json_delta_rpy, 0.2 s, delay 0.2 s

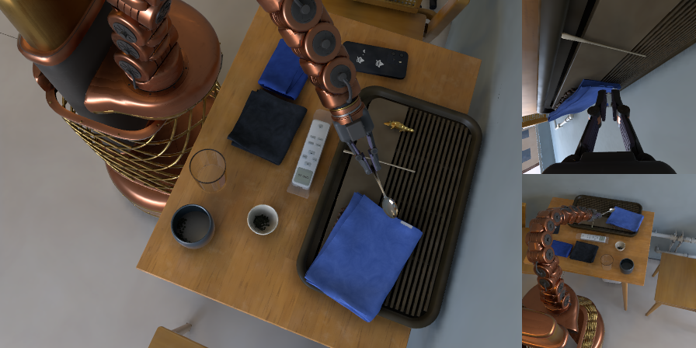R 657 -123 99, 63 -39 -67, 73 60 33, 8. Camera 563 -518 999, -12 30 -94, 93 36 -1

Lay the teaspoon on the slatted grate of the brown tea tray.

{"arm": {"position": {"x": 22.6, "y": 0.8, "z": -2.7}, "rotation": {"roll": -4.2, "pitch": 7.0, "yaw": 9.6}, "grip": 0.00}}
